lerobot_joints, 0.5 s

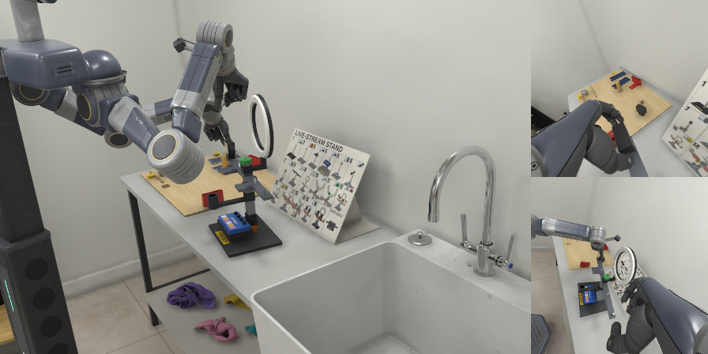R joints 91 78 -46 110 106 -99 0, 347 -332 493, -7 16 -98, 91 42 0, 23, tips 16 20 107, 17 74 107, 6 43 74, -10 40 66, -22 39 59. L joints -15 55 -37 55 -10 -95 108, 636 2 265, 29 -17 -94, -47 -88 2, 56, tips 16 -11 125, 24 -81 126, 6 -81 126, -10 -41 58, -22 -41 53. Torso joints 741. Base. Camera -544 -1390 828, 65 67 -36, 70 -71 -8
{"right_j1.pos": 90.6, "right_j2.pos": 77.5, "right_j3.pos": -46.2, "right_j4.pos": 110.2, "right_j5.pos": 106.1, "right_j6.pos": -98.8, "right_j7.pos": 0.3, "right_grip.pos": 24, "right_thumb_x.pos": 16.3, "right_thumb_y.pos": 20.3, "right_thumb_z.pos": 106.5, "right_index_x.pos": 16.6, "right_index_y.pos": 73.6, "right_index_z.pos": 107.4, "right_middle_x.pos": 6.1, "right_middle_y.pos": 43.3, "right_middle_z.pos": 73.8, "right_ring_x.pos": -10.1, "right_ring_y.pos": 40.2, "right_ring_z.pos": 66.1, "right_little_x.pos": -21.7, "right_little_y.pos": 38.8, "right_little_z.pos": 59.2, "left_j1.pos": -15.3, "left_j2.pos": 55.3, "left_j3.pos": -36.7, "left_j4.pos": 54.9, "left_j5.pos": -9.9, "left_j6.pos": -94.9, "left_j7.pos": 108.0, "left_grip.pos": 58, "left_thumb_x.pos": 15.6, "left_thumb_y.pos": -10.7, "left_thumb_z.pos": 124.6, "left_index_x.pos": 24.0, "left_index_y.pos": -81.3, "left_index_z.pos": 125.5, "left_middle_x.pos": 6.0, "left_middle_y.pos": -81.5, "left_middle_z.pos": 125.7, "left_ring_x.pos": -10.2, "left_ring_y.pos": -41.3, "left_ring_z.pos": 58.2, "left_little_x.pos": -22.2, "left_little_y.pos": -40.8, "left_little_z.pos": 52.7, "t1.pos": 741.3, "forward.pos": 0.0, "left.pos": 0.0, "turn_left.pos": 0.0}

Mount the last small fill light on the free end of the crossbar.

{"right_j1.pos": 90.6, "right_j2.pos": 77.5, "right_j3.pos": -46.2, "right_j4.pos": 110.2, "right_j5.pos": 106.1, "right_j6.pos": -98.8, "right_j7.pos": 0.3, "right_grip.pos": 24, "right_thumb_x.pos": 16.5, "right_thumb_y.pos": 20.7, "right_thumb_z.pos": 106.6, "right_index_x.pos": 16.6, "right_index_y.pos": 73.7, "right_index_z.pos": 107.4, "right_middle_x.pos": 6.1, "right_middle_y.pos": 43.6, "right_middle_z.pos": 73.5, "right_ring_x.pos": -10.1, "right_ring_y.pos": 40.2, "right_ring_z.pos": 65.8, "right_little_x.pos": -21.5, "right_little_y.pos": 38.9, "right_little_z.pos": 58.7, "left_j1.pos": -15.0, "left_j2.pos": 55.4, "left_j3.pos": -36.5, "left_j4.pos": 56.9, "left_j5.pos": -9.9, "left_j6.pos": -96.6, "left_j7.pos": 107.3, "left_grip.pos": 58, "left_thumb_x.pos": 14.6, "left_thumb_y.pos": -12.1, "left_thumb_z.pos": 124.6, "left_index_x.pos": 24.0, "left_index_y.pos": -82.2, "left_index_z.pos": 125.5, "left_middle_x.pos": 6.0, "left_middle_y.pos": -82.5, "left_middle_z.pos": 125.6, "left_ring_x.pos": -10.2, "left_ring_y.pos": -40.5, "left_ring_z.pos": 63.8, "left_little_x.pos": -20.6, "left_little_y.pos": -38.9, "left_little_z.pos": 58.8, "t1.pos": 741.3, "forward.pos": 0.0, "left.pos": 0.1, "turn_left.pos": 0.0}
